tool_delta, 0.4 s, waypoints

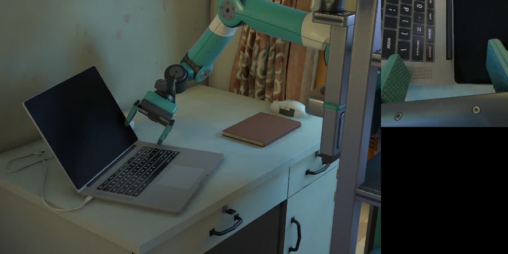R -116 634 1631, -44 57 -69, -88 -44 20, 93. Camera 690, 1 36 93, 100 -1 0

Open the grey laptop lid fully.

R523499449500500500501
